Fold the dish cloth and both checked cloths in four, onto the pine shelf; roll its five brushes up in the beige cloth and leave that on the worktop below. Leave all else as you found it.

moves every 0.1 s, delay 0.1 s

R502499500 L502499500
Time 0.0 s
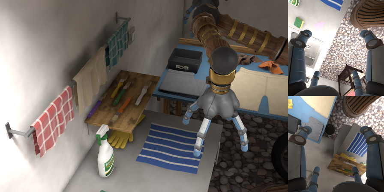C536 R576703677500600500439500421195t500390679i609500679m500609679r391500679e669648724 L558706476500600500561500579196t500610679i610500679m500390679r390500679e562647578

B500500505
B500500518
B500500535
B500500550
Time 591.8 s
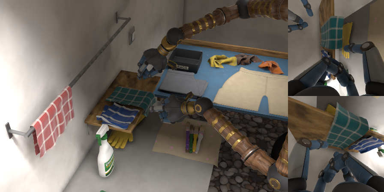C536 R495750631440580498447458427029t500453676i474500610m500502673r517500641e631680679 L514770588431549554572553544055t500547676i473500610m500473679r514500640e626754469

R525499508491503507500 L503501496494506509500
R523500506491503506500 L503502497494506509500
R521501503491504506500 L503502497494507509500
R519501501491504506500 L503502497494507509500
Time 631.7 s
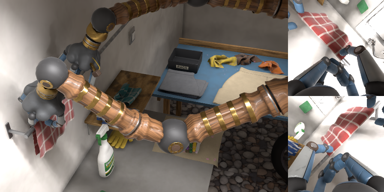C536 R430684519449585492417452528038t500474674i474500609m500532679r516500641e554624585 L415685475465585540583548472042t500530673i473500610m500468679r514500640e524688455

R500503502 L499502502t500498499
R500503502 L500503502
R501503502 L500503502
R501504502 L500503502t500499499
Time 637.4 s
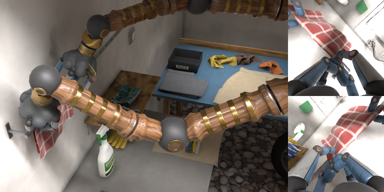C536 R427692520450586492416454528020t500483678i474500609m500524680r516500641e553629580 L412693476467586539584545471017t500517679i473500610m500480680r514500640e524688456

Rt500508496m500498500
Rm500498500
Rt500508496m500498500
Rm500498500
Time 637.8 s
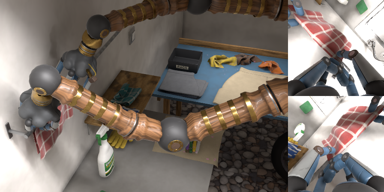C536 R427692520451587492416455528018t500485678i474500609m500522680r516500641e553629580 L412693476467586539584545471017t500517679i473500610m500480680r514500640e524688456

Rm500498500
Rm500497500
Rm500497499
Rm500496499
Rm500495498
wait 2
Rt500508496
hold
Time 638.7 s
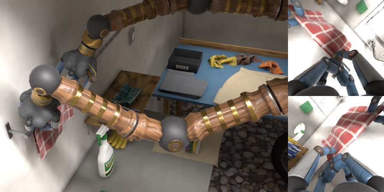C536 R427692520451587492416455528016t500484679i474500609m500520680r516500641e553629580 L412693476467586539584545471017t500517679i473500610m500480680r514500640e524688456

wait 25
L500499503
R501498502 L500498502
L501498502
R501497502 L501497502t500492496
R502496502 L502497502
Rt500508496m500495498 L502496502m500505498
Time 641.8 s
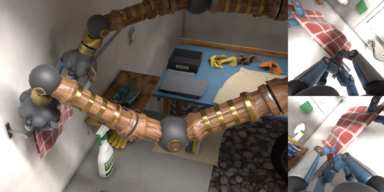C536 R427692520451587492416455528016t500484679i474500609m500520680r516500641e553629580 L412692476467586539585545471017t500517680i473500610m500480680r514500640e524688456

R502496502 L502496502
R503496502 L502496502
L502496502m500505498
R502497502t500508496m500495498 L503496502
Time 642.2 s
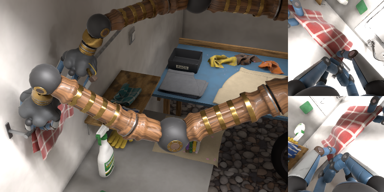C536 R428691520450586492416454528013t500486678i474500609m500519680r516500641e553629581 L412692476467586539585545471016t500517679i473500610m500481680r514500640e524688456

R502497502t500508496 L502496502
Rm500495498 L502496501t500492496
R502498503t500508496m500495498 Lm500505497
Rt500508496m500495498 L502498501t500492496m500505497
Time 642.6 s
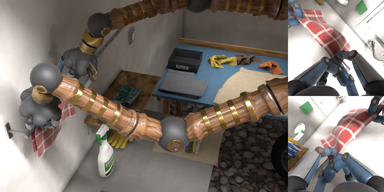C536 R428690520450586492416454528008t500490677i474500609m500517680r516500641e553628581 L413691476467586539584545471012t500514678i473500610m500482680r514500640e524688456

R502499502t500508496m500495498 L502498501t500492496m500505498
Rt500508496m500495498 L501498501t500492496
R501499502t500508496 L501498501t500492496
L502498501t500492496m500505498
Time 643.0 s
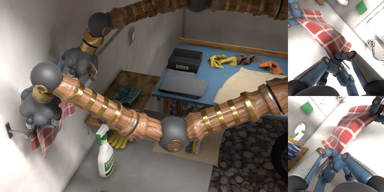C536 R429690519450586492416454528003t500494676i474500609m500517680r516500641e553628582 L413690475467586539584545471006t500510677i473500610m500485679r514500640e524687456

R501499503t500506496 Lt500492496
Rt500505497 Lt500492496m500505498
R501500503
Rt500506496 L500500502
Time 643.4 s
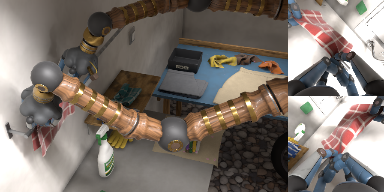C536 R429689519450586491416454528001t500496674i474500609m500516680r516500641e553628582 L414690475467586539584545471002t500507676i473500610m501485679r514500640e524687456

Rt500508495 L500500502t500492496
hold
hold
Rt500506496
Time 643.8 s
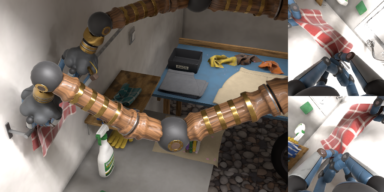C536 R429689519450586492416454528000t500497674i474500609m500517680r516500641e553628582 L414690475467586539585545471002t500506676i473500610m501485679r514500640e524687456

Ri500500504m500489495r507500489 Lt500488492m499511495r507500489
R502499502t500504497 L500499502t500486491
R502497502r507500489 L501496502t500484490
R503494502m500488495r507500489 L502493502t500482488m499512494
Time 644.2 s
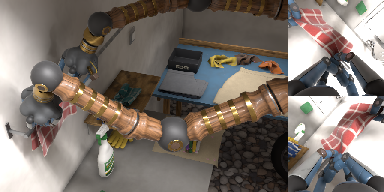C536 R429689520450586492416454528000t500497674i474500609m500517680r517500640e553628582 L414689475467586539585545471000t500506676i473500610m501486679r515500640e523687455

R505491501m500488494 L502491501t500482488
R506488501m500488494 L505489500t500491493
R507487500m500487493 L507487500t500495496
R507487499 L507487500t500497497m499513494
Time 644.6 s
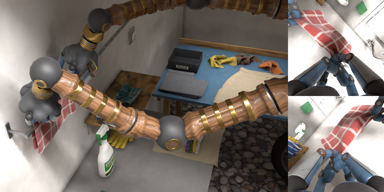C536 R429686520450586492416454529000t500497674i474500609m500516680r516500640e553626583 L414686475467586539584545471000t500503676i473500610m501485680r515500640e523686456

R506487499 L505487499t500496496m499512493
R505488500 L504488499m499513493
R505490500e500498491 L504489500t500494495
R504492501e500498491 L504491501t500493495
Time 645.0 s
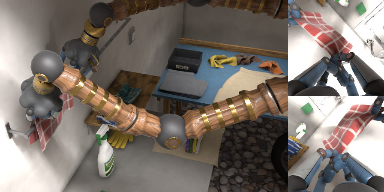C536 R431681519450586492416454528000t500496674i474500609m500516680r516500640e554623583 L415681474467586539584546471000t500505675i473500610m501486679r515500640e522684455

R504492501 L504493501
L503495501
R504497500
hold
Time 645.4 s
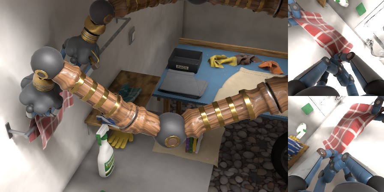C536 R431679519450586492416454528000t500496674i474500609m500516680r516500640e554621584 L416679474467586539584545471000t500505675i473500610m500486679r515500640e522683455

hold
hold
hold
hold
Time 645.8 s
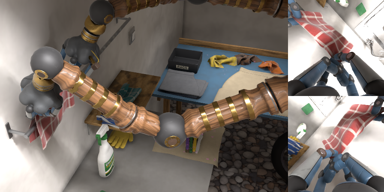C536 R431678519450586492416454528000t500496674i474500609m500516680r516500640e554621584 L416679474467586539584545471000t500505675i473500610m500486679r515500640e522683455

hold
hold
hold
hold
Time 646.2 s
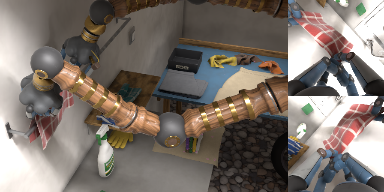C536 R431679519450586492416454528000t500496674i474500609m500516680r516500640e554621584 L416679474467586539584545471000t500505675i473500610m500486679r515500640e522683455

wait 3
R505490501499501501500 L504490501501498501500
R507482499499502502500 L506482500502497502500
R509478499499503503500 L508479500503497503500
R510478499499504503500 L509478499504496503500
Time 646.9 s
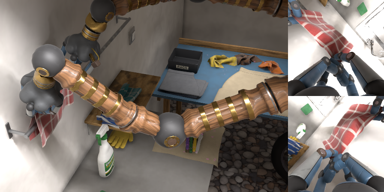C536 R432675518449586492417453530000t500497674i474500609m500516680r516500640e555618585 L416675474465585540584547474000t500505675i473500610m500486679r515500640e522682455

R510477499499504504500 L509478499504496503500
R510479497498503504500e503489501 L509480499504496503500
R510481498498503503500 L509482499505495503500
R510483499499504503500 L510484498505495504500
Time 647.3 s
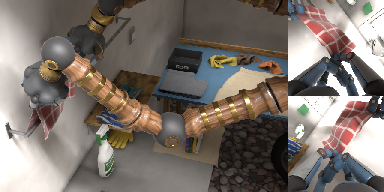C536 R435667517444583493421450535000t500497674i474500609m500516680r516500640e557612589 L419667474459581542584552481000t500505675i473500610m500486679r515500640e522683456

R511487498499504504500 L511488498505495504500
R513492497499504504500 L513491498505495503500
R515496500500501502500 L516496499504496502500
R518499502502498501500 L519499502503497501500e507514497
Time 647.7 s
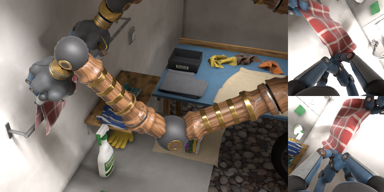C536 R438661516440579495426446540000t500497674i474500609m500516680r516500640e559607592 L423661472451575544582557492000t500505675i473500610m500486679r515500640e524688457

R521501506503497500500 L523501506503497500500e509516488
R524502510504497499500 L527502508504496499500e512519483
R527503514504497499500e502505521 L531504511504496499500e514521484
R528504517504496500500e502509526 L534504515504497499500e514521486
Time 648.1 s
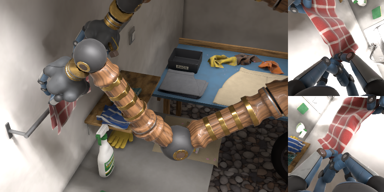C536 R446661517438579497426444537000t500497674i474500609m500516680r516500640e561603599 L431661473447572545581559501000t500505675i473500610m500486679r515500640e528696453

R527506521504496500500e502513528 L534505519504497499500e514521490
R525505523504496499500e503513526 L533506521504497499500e514520494
R520506524504496499500e505507523 L531506522504497499500e514519499
R516506524504496499500e506502520 L528506521505497499500e512517502
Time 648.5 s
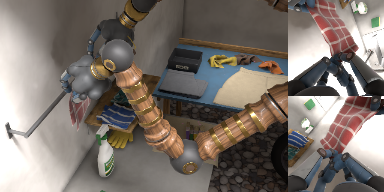C536 R459663526438579498424441528000t500497674i474500609m500516680r516500640e564606612 L447664481444570545581558510000t500505675i473500610m500486679r515500640e535706449

R513506524504495499500e506502518 L525506522505497498500e510514503
R510506525505494498500e506503518 L523506523504496497500e508511503
R509507526505493498500e507503518 L523507525503496496500e507509504
R509508528505493498500 L523508526504496496500e508510505
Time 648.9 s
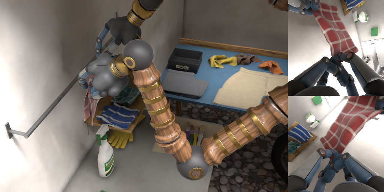C536 R464666536440580499421441517000t500497674i474500609m500516680r516500640e568605622 L457667490443568546581555520000t500505675i473500610m500486679r515500640e540713450

R510508530505493498500 L523508528504496496500e508510506
R510508530505493498500 L524507529504496497500e508510508
R510509531505493498500 L524509530504496497500e508511510
R510509531505493498500 L524509531504496497500e508510512
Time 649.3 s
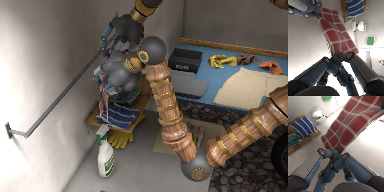C536 R468670549442581498419442504000t500497674i474500609m500516680r516500640e573605632 L467671502443568546582549529000t500505675i473500610m500486679r515500640e544718452

R510509531505493498500 L523510532504496496500e508509513
R510510532506493498500 L523510534504495496500e508509513
R509511533506492498500 L523510535504495497500e506506504
R509511533505492498500 L523510535504496497500e504503495
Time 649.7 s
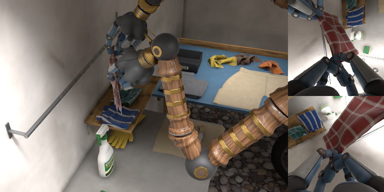C536 R472675563444583499417444490000t500497674i474500609m500516680r516500640e579606642 L477676516443568546582543538000t500505675i473500610m500486679r515500640e548723458

R509511534505493498500 L523511534504495496500e504504503
R510511533506493498500 L523512535504495496500e507507515
R510511533506492498500 L522512537504496497500e508509521
R509511534506492498500 L521511537505496497500e509509522
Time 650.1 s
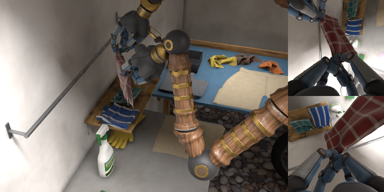C536 R475680576447585499418448477000t500497674i474500609m500516680r516500640e586607651 L486680530443569545581537546000t500505675i473500610m501486679r515500640e551725460

R509512534506492498500 L520511537505495497500e509507522
R509512532506492498500 L520512537504495497500e509506522
R509512531506492498500 L520512536504495497500e509506522
R508510529505493498500 L518511533504495497500e508504520
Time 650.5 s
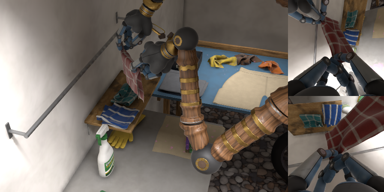C536 R479686593449586501421454460000t500496674i474500609m500516680r516500640e593609659 L495687549443569546579529555000t500504675i473500610m500486679r515500640e555729470

R505506517503496499500 L511507520503497498500e505502511
hold
L501499497
hold
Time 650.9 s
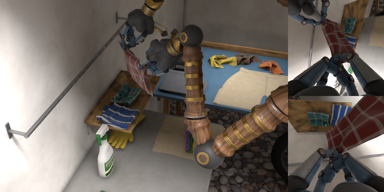C536 R481690601451587501423457453000t500496674i474500609m500516680r516500640e597610663 L500690559443569545577524560000t500504675i473500610m500486679r515500640e558730475

hold
L501499499500500500500
hold
R500499499 L501499499
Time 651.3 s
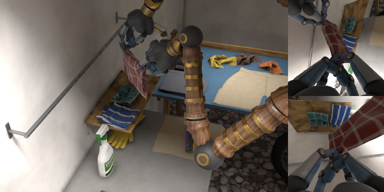C536 R481690600451587502423457453000t500496674i474500609m500516680r516500640e597610662 L500690558443569546577524560000t500504675i473500610m500486679r515500640e558731475

R500499498 L501499498
hold
hold
hold
